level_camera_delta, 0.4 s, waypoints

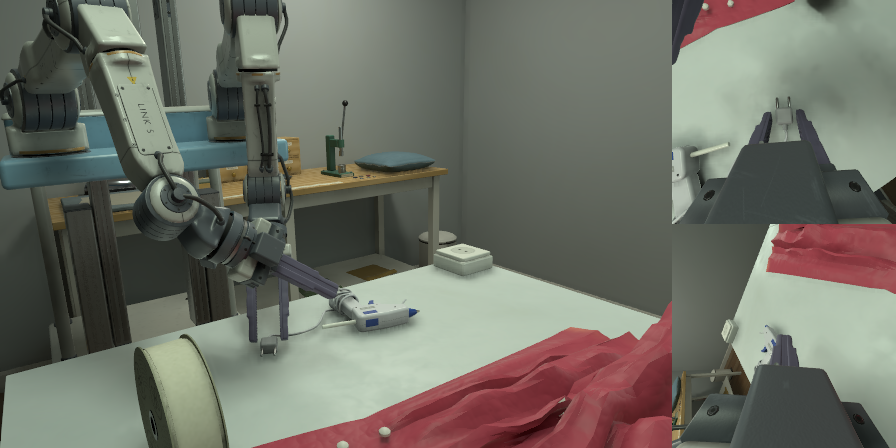R -22 251 653, 76 57 30, -31 73 -61, 0. L -117 337 699, 4 82 -57, -100 0 -8, 35. Camera 1242, -1 23 97, 100 4 0

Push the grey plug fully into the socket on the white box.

L500509499500500500500
